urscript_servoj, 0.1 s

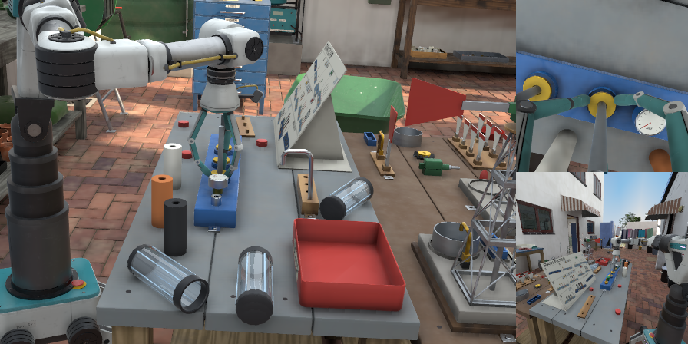R joints 118 100 -112 117 -93 91 -32, 352 -444 64, 2 2 -100, -64 -77 -3, 36, tips 0 -26 199, 22 13 199, -19 11 199. Torso joints 282. Base. Camera -129 -1680 574, 40 85 -36, 91 -40 6
servoj([2.0615, 1.7456, -1.9487, 2.0472, -1.6147, 1.5922, -0.5592])
rq_move(202)
set_thumb([0.000, -0.026, 0.199])
set_index([0.022, 0.013, 0.199])
set_middle([-0.019, 0.011, 0.199])
set_torso([0.282])
set_base([0.000, 0.000, 0.0000])

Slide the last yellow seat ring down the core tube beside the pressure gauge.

servoj([2.0610, 1.7468, -1.9486, 2.0478, -1.6156, 1.5908, -0.5598])
rq_move(224)
set_thumb([0.000, -0.023, 0.199])
set_index([0.020, 0.011, 0.199])
set_middle([-0.019, 0.011, 0.198])
set_base([0.000, 0.000, 0.0002])
